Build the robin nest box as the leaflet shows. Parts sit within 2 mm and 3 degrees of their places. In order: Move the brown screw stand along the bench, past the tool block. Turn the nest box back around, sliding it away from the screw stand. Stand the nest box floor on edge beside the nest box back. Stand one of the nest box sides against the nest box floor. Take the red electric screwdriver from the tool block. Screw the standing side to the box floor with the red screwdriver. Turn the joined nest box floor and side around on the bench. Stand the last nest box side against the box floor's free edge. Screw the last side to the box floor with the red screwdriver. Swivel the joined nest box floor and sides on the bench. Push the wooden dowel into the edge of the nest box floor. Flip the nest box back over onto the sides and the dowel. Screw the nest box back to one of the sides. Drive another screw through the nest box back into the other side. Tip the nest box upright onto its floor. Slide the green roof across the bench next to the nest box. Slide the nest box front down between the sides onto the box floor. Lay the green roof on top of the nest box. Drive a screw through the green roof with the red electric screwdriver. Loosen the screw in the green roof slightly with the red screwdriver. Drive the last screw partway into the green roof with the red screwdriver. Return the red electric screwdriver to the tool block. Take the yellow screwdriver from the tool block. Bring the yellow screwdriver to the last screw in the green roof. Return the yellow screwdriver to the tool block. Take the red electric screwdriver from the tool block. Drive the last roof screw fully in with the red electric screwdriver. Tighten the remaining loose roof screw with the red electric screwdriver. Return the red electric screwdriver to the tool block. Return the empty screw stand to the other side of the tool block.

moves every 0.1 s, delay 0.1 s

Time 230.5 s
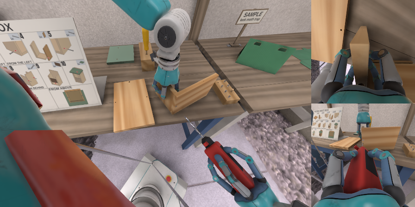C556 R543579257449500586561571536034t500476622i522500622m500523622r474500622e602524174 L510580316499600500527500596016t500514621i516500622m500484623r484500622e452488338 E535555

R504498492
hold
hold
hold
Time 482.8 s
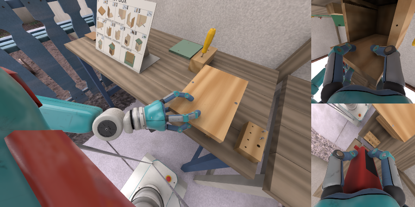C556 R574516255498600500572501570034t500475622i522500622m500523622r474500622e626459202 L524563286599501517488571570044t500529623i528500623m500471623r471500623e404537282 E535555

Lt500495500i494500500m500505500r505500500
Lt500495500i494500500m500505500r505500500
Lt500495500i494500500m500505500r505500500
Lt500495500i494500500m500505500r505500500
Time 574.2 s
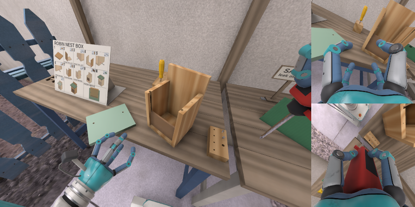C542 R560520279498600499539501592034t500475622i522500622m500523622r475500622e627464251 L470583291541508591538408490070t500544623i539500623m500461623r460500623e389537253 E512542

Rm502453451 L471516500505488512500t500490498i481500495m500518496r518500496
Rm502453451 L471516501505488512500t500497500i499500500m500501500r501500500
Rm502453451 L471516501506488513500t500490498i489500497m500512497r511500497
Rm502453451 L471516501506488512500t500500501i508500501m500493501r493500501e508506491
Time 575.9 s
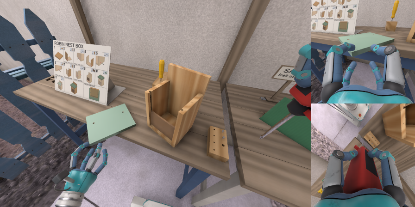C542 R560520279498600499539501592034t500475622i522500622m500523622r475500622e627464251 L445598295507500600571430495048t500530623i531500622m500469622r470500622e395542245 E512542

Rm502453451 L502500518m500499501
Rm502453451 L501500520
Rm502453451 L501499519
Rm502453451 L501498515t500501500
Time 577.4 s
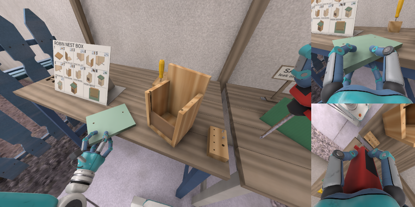C542 R560520279498600499539501592034t500475622i522500622m500523622r475500622e627464251 L446599307506500600571430496042t500527623i528500623m500472623r472500623e397542250 E512542

Rm502453451 Lt500495500i495500500m500505500r505500500
Rm502453451 Lt500495500i495500500m500505500r505500500
Rm502453451 Lt500495500i495500500m500505500r505500500
Rm502453451 Lt500500499i495500500m500505500r505500500
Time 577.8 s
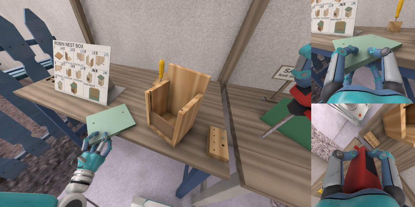C542 R560520279498600499539501592034t500475622i522500622m500523622r475500622e627464251 L446599307506500600571430496030t500522623i522500623m500478623r478500623e397542250 E512542

Rm502453451 Lt500501500i495500500m500506500r505500500
Rm502453451 Li500500499m500506500r505500500
Rm502453451 L500499500i501500500m500506500r505500500
Rm502453451 Lm500501500r505500500
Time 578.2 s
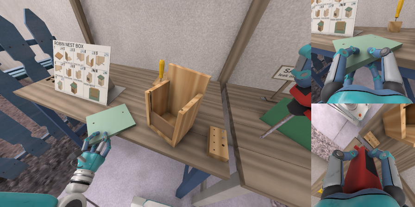C542 R560520279498600499539501592034t500475622i522500622m500523622r475500622e627464251 L446599307506500600571430496025t500522624i521500623m500484624r484500623e397542250 E512542

Rm502453451 Lm500500499r503500500
Rm502453451 Lt500483492i477500488m500523486r521500487
Rm502453451 Lt500469479i458500467m500541463r538500465
Rm502453451 Lt500465472i455500455m500544452r542500452
Rm502453451 Li456500455m500543452r542500453
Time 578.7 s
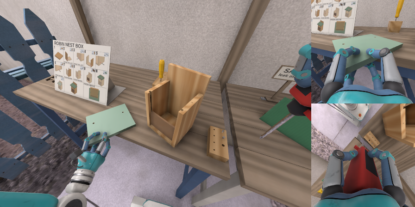C542 R560520279498600499539501592034t500475622i522500622m500523622r475500622e627464251 L446599307506500600571430496018t500518622i519500622m500487622r487500622e397542250 E512542

Rm503453451 Lt500467473i455500453m500544450r542500451
Rm503453451 Lt500465469i454500446m500545443r543500444
Rm503453451 Lm500545442
Rm503453451
Rm503453451 L500496499
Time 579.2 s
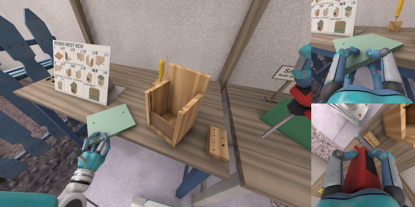C542 R560520279498600499539501592034t500475622i522500622m500523622r475500622e627464251 L446599307506501600571429496017t500518621i519500622m500487622r487500622e397542250 E512542

Rm503453451 L500494499
Rm503453451 L500489499
Rm503453451 L500483500
Rm503453451 L499475500
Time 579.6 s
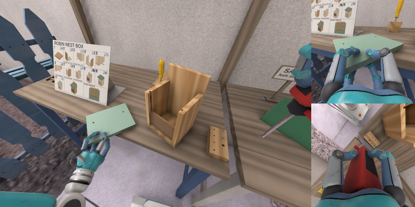C542 R560520279498600499539501592034t500475622i522500622m500523622r475500622e627464251 L446596307506501600571430496017t500518621i519500622m500487622r487500622e394540250 E512542

Rm503453451 L500469499e482489506
Rm503453451 L500468499e483488507
Rm503453451 L500470500
Rm503453451 L500476500
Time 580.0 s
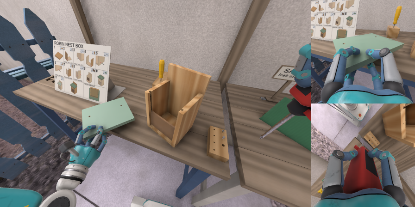C542 R560520279498600499539501592034t500475622i522500622m500523622r475500622e627464251 L446584307506501600571430497017t500518621i519500622m500487622r487500622e387535253 E512542

Rm503453451 L500483499
Rm503453451 L500491499t500465470i454499445
Rm503453451
Rt501539469m503453451 L500498499
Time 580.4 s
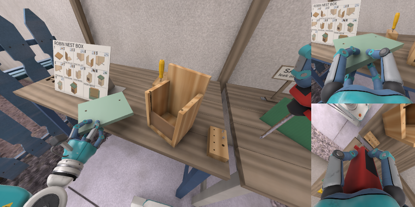C542 R560520279498600499539501592034t500475622i522500622m500523622r475500622e627464251 L446579307506501600571430496017t500518621i519500622m500487622r487500622e385534253 E512542

Rt501539469m503453451
Rm503453450
Rm503453450 L500494499501502499500
Rm503453450 L500487499501504499500
Rm503453450 L500478498501507500500
Rm503453450 L500469498501511500500
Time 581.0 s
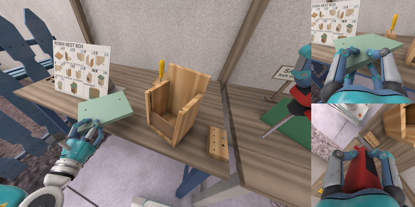C542 R560520279498600499539501592034t500475622i522500622m500523622r475500622e627464251 L446576307510501599570429494017t500518621i519500622m500487622r487500622e381531254 E512542

Rm503453450 L500461497501514500500
Rm503453450 L500455497502516500500i454499444r543499443
Rm503453450 L502453497502517500500e472459515
Rm503453450 L505454497501517500500e476458516
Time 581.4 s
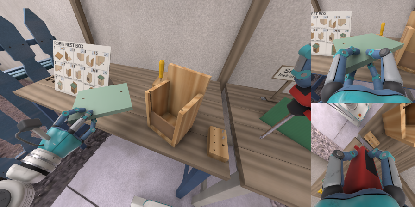C542 R560520279498600499539501592034t500475622i522500622m500523622r475500622e627464251 L447559306531500595568429478017t500518621i519500622m500487622r487500622e369516260 E512542

Rm503453450 L511461496501517500500
Rm503453450 L519468496501517500500
Rm503453450 L529476495501517500500
Rm503453450 L536483495501517500500
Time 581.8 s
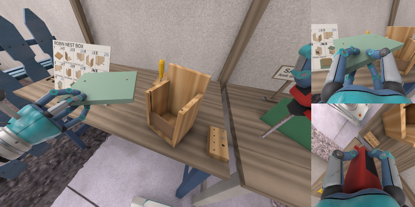C542 R560520279498600499539501592034t500475622i522500622m500523622r475500622e627464251 L453544304554501584560430462017t500518621i519500622m500487622r487500622e364504265 E512542

Rm503453450 L538489496501517499500
Rm503453450 L537492498501517499500
Rm503453450 L533497501500517500500e512498522
Rm503453450 L529500504500517500500t500466471i454499443r543499442
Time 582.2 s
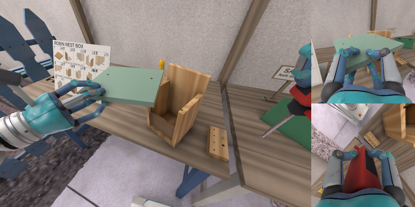C542 R560520279498600499539501592034t500475622i522500622m500523622r475500622e627464251 L468540302571501570550430450017t500518621i519500622m500487622r487500622e367504270 E512542

Rm503453450 L524504506501517500500i454499443r543499442
Rm503453450 L521505507501517499500i454499443r543499442
Rm503453450 L519506508500517499500i454499443r543499442
Rm503453450 L519506508500517500500i454499443r543499442
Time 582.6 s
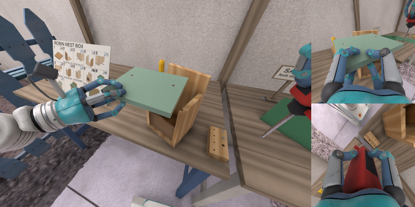C542 R560520279498600499539501592034t500475622i522500622m500523622r475500622e627464251 L481542304588501547534430437017t500518621i519500622m500487622r487500622e373502281 E512542

Rm503453450 L517506508500515500500i454499443r543499442
Rm503453450 L515505506500513500500t500466472i454499443r543499442
Rm503453450 L510502504500509499500i454499443r543499442
Rm503453450 L507500502500506499500i454499443r543499442
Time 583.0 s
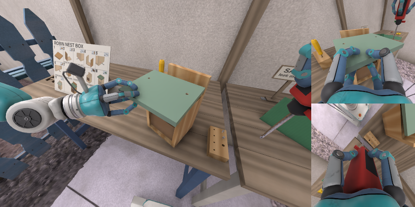C542 R560520279498600499539501592034t500475622i522500622m500523622r475500622e627464251 L487546307596502529522430432017t500518621i519500622m500487622r487500622e378500287 E512542

Rm503453450 Li454499443r543499442
Rm503453450 L501498499i454499443r543499442
Rm503453450 Li454499443r543499442
Rm503453450 Li454499443r543499442
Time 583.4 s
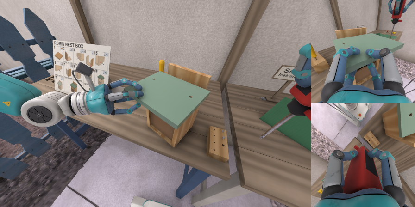C542 R560520279498600499539501592034t500475622i522500622m500523622r475500622e627464251 L489546308597502524518430431017t500518621i519500622m500487622r487500622e381499290 E512542

Rm503453450 L500498499i454499443r543499442
Rm503453450 L501499500i454499442r543499442
Rm503453450 L502500501i454499442r543499442
Rm503453450 L503501502i454499443r543499442
Rm503453450 L504502503500500499500t500466473i454499443r543499442
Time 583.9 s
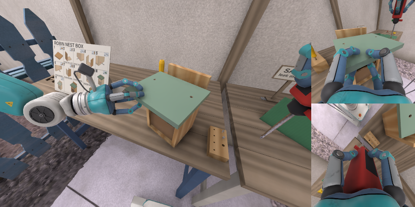C542 R560520279498600499539501592034t500475622i522500622m500523622r475500622e627464251 L490547308597502524518430431017t500518621i519500622m500487622r487500622e381500290 E512542

Rm503453450 L505503504i454499442m500545441r543499442
Rm503453450 L505504504i454499442r543499442
Rm503453450 L504503503i454499442r543499442
Rm503453450 L503502502i454499442r543499442
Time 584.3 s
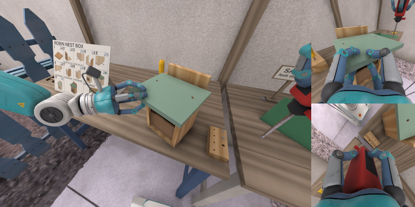C542 R560520279498600499539501592034t500475622i522500622m500523622r475500622e627464251 L492549310597502524518430431017t500518621i519500622m500487622r487500622e384502291 E512542

Rm503453450 L501501501i454499442r543499442
Rm503453450 L501500500i454499442r543499442
Rm503453450 Li454499442r543499442
Rm503453450 Li454499442r543499442
